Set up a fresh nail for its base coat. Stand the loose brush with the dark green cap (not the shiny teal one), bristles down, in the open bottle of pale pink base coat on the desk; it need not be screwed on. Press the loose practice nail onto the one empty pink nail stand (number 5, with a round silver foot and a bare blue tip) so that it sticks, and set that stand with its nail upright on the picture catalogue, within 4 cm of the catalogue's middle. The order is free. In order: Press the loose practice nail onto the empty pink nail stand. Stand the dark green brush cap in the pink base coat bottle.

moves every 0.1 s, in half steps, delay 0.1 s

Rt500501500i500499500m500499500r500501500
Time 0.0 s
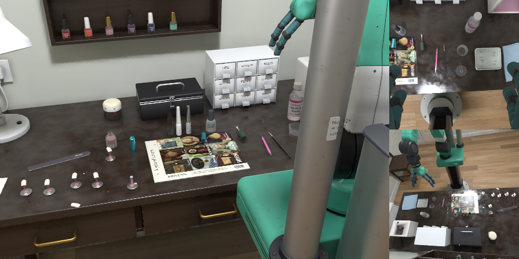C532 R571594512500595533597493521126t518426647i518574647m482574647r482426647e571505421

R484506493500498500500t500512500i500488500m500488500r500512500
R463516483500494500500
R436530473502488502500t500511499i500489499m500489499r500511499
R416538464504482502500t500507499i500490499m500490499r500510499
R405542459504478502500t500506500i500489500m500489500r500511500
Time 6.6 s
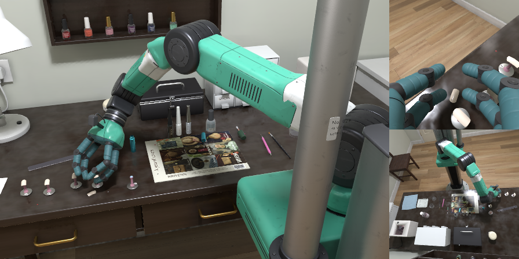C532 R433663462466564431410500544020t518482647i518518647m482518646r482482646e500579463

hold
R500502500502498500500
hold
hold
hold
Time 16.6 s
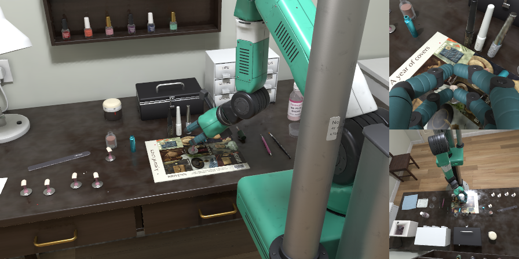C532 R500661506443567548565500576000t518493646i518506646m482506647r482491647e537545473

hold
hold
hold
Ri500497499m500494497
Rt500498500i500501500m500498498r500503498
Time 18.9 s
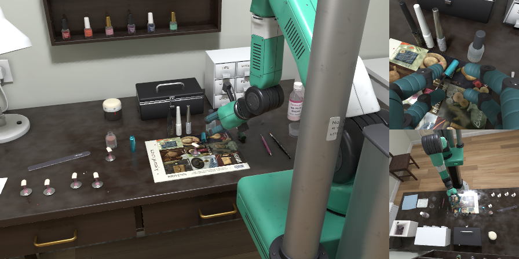C532 R521659518462567564586500551025t518480646i518521647m482520646r482480646e546542474

R575516543500536500500
R565514539500532500500
R554512532500526500500
R540510525500520498500
R527506514500512498500
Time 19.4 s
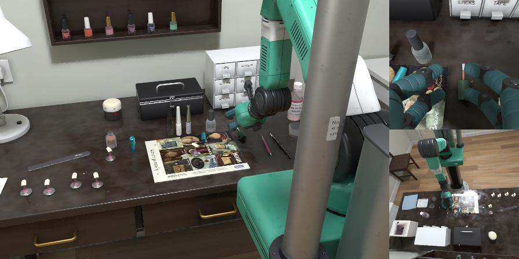C532 R537663527479567571596500528025t518480646i518521647m482520646r482480646e552545478

hold
hold
hold
R497520508
R495540512500502500500
R495546510
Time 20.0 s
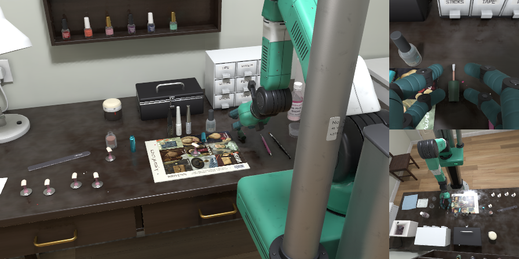C532 R538665529481567572597500526025t518480646i518521647m482520646r482480646e551549480

R498536504
R500520500
hold
hold
hold
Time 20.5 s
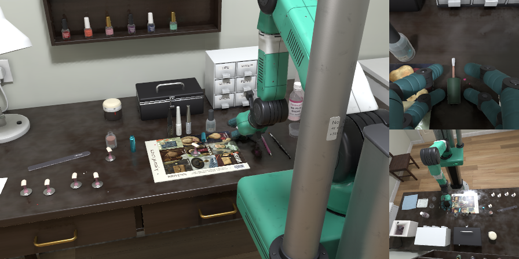C532 R538672530481567572597500525025t518480646i518521647m482520646r482480646e550554483

Rt500504500i500495500m500495500r500505500
hold
Rt500504500i500495500
Rt500501500i500497499m500498499r500502499
Rt500506498i500491497m500492497r500508497
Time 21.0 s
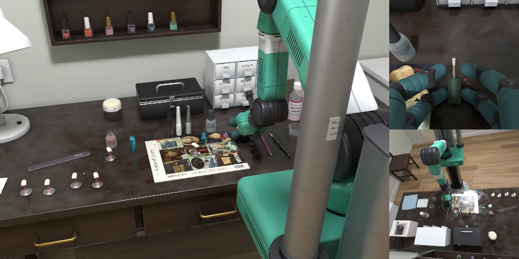C532 R538671530481567572597500525016t518484646i518516647m482516647r482484647e550554483

Rt500510496i500485494m500485494r500515494
Rt500512495i500482492m500481492r500519492
Ri500488495
Rt500501500i500497499m500488495r500512495
Rt500494503i500510504m500500501r500500501
Ri500510504
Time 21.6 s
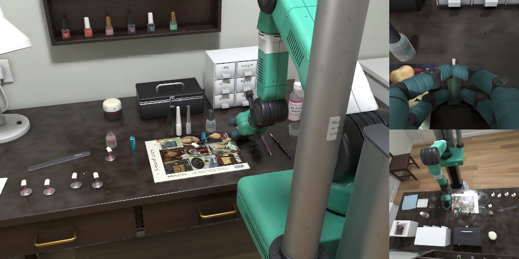C532 R538671530481567572597500525000t518490644i518505643m482514646r482486646e550554483

Rm500500501r500500501
hold
R500496500r500502500
R496474500502492494500
R490448497507480484500m500498500
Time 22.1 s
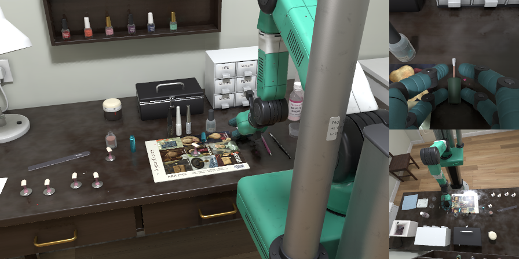C532 R538670530481567572596499527011t518486646i518514646m482516647r482485647e550552482

R478420494512460471500
R465410491517442457500m500497499r500503499
R445414488522432451500
R427430483522428449500m500497499
R415454482522426449500
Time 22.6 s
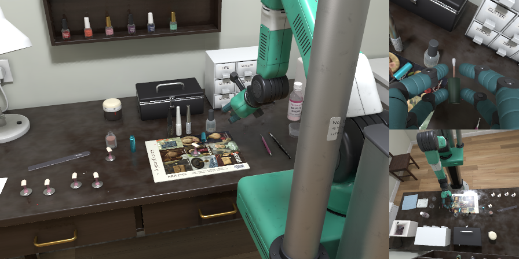C532 R529652528472565570572467560012t518486646i518514646m482515647r482485647e551538472

R409474481524424452500m500497499
R405490479524424452500r500504499
R405496479526424452500
R407500479527426454500r500504498
R409502479529424454500m500496498
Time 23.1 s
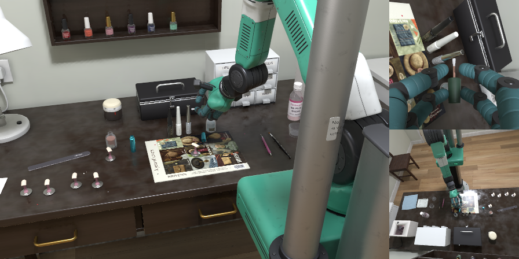C532 R505647523457567560503434575012t518486646i518514646m482515647r482485647e543532464

R409502479531424454500
R411500482535424456500
R413502482537424457500
R413502484539424459500m500496499r500504499
R413502486541422459500
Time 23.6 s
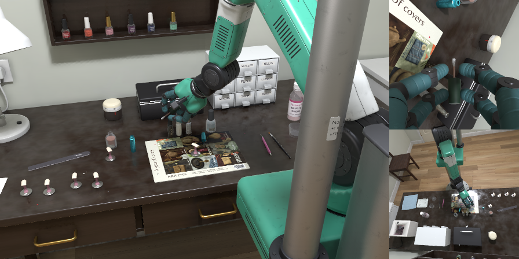C532 R480647517447570548432431526012t518486646i518514646m482515647r482485647e531535460

R413502488545422459500
R413500490547424459500r500505499
R412500492549424461500
R410500494551424462500
R412500496553426464500m500495498r500505498
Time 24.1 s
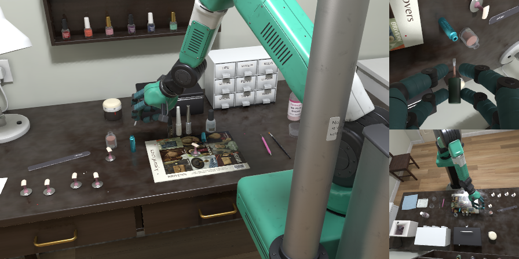C532 R458648515443572540420465451012t518486646i518514646m482515647r482485647e521540458

R418502496546436467500
R428506499540446473500
R446514500527462482500
R462518499517478491500
R480512499508492497500
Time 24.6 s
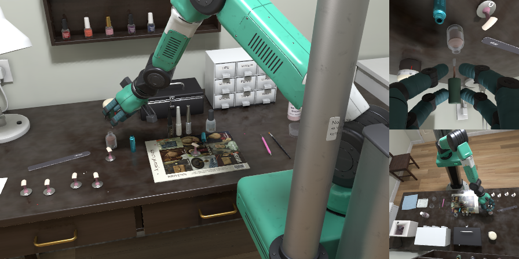C532 R442650515442572538445500417012t518486646i518514646m482515647r482485647e513546457

R492504499502498498500m500494498r500505498
R500500500500500500500
hold
hold
hold
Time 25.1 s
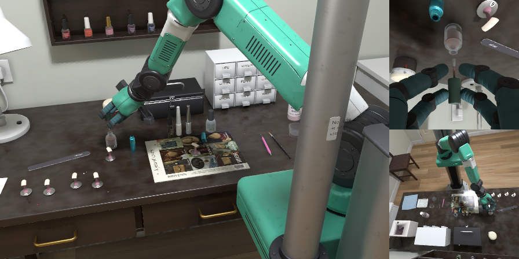C532 R441651514442572538446501416012t518486646i518514646m482515647r482485647e512547457

R502510500
R502522502500500502500r500506498
R502534502
R500536502
R500536500
R500534500
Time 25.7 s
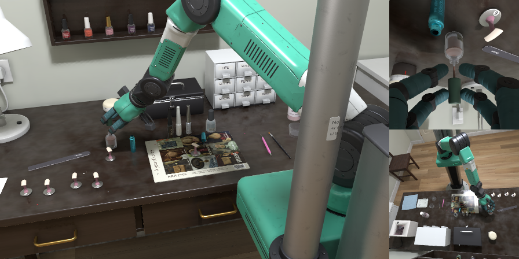C532 R441656515442572538446500416012t518486646i518514646m482515647r482486647e510551459

R500532498m500493498
R500524500
R500514500m500493499
hold
hold
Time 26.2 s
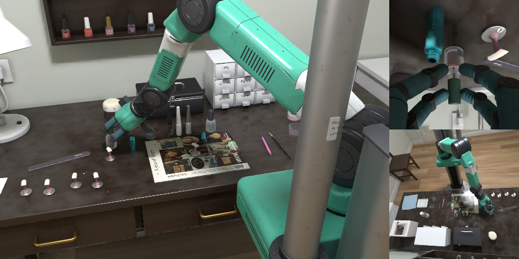C532 R441663515442572538446500416012t518486646i518514646m482514647r482486647e509556460

R500504500
Rm500493498
hold
hold
Rm500493497
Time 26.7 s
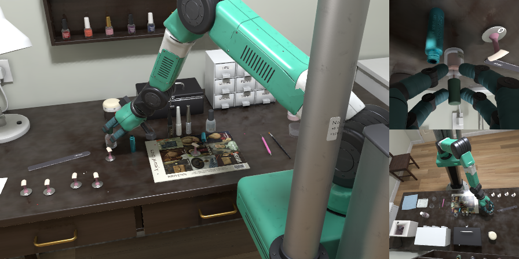C532 R441663515441571538446500416012t518486646i518514646m482514647r482485647e509556461

Rr500507498
Rt500496500i500504500m500497497r500503498
Rt500494500i500506500m500501497r500500498
Rm500501498r500499499
Rm500502499r500498499
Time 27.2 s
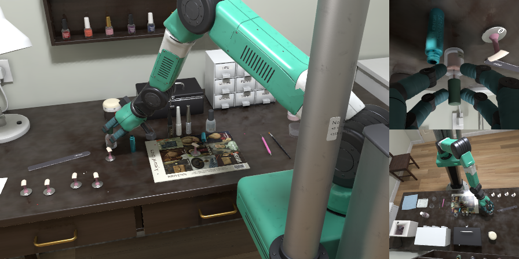C532 R441663515442572538446500416020t518482646i518517646m482515645r482485645e509556461

R500498500m500502500r500497500
R500480500m500502500r500497500
R500454500m500503501r500497501
R511426493
R525414484m500502501r500498501
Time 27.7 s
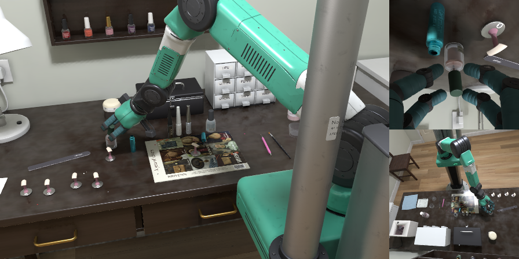C532 R441658515442572538446500416023t518480646i518520646m482518645r482481646e511550458

R540424475m500501501
R546442469
R542462471
R534474478
R521486487
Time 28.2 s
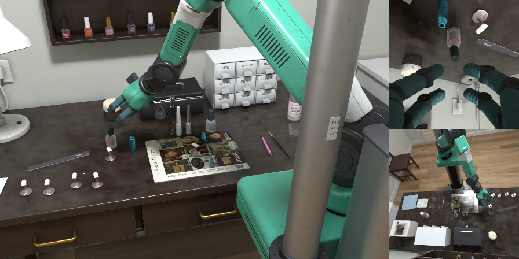C532 R451642508442572538446500416023t518480646i518520646m482520646r482480646e520535452

hold
hold
hold
hold
hold
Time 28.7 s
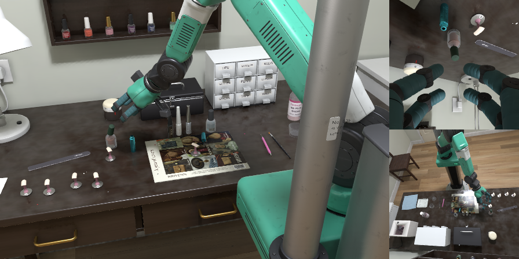C532 R453641507442572538446500416023t518480646i518520646m482520646r482480646e520534451

hold
hold
hold
hold
hold
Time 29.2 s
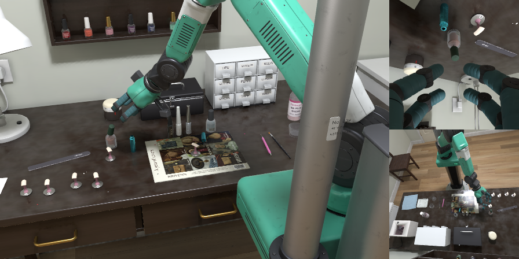C532 R453641507442572538446500416023t518480646i518520646m482520646r482480646e520534451

hold
hold
hold
hold
hold
